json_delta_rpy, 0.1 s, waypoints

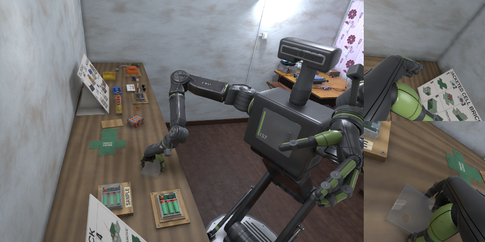R 456 -325 18, 0 0 -100, 68 -74 1, 50, tips 15 1 125, 15 88 126, 6 44 73, -10 41 65, -21 39 59. L 475 260 475, 79 -39 -48, -39 -91 10, 96, tips 15 12 123, 21 -106 124, 4 -106 125, -13 -107 122, -28 -104 102. Base. Camera 871 390 755, -53 -68 -51, -81 57 8

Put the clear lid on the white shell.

{"right": {"position": {"x": 0.0, "y": -0.4, "z": 0.2}, "rotation": {"roll": 0.5, "pitch": 0.1, "yaw": 0.5}, "grip": 0.36, "thumb": {"thumb_x": 0.1, "thumb_y": 20.4, "thumb_z": -0.3}, "index": {"index_x": 1.0, "index_y": -19.4, "index_z": -1.4}, "middle": {"middle_x": 0.0, "middle_y": 0.0, "middle_z": -3.0}, "ring": {"ring_x": 0.0, "ring_y": 0.0, "ring_z": -2.4}, "little": {"little_x": 1.0, "little_y": 0.0, "little_z": -3.0}}, "left": {"position": {"x": -0.2, "y": -0.3, "z": 0.1}}, "base": {"forward": 0.2, "left": 0.4, "turn_left": 0.0}}
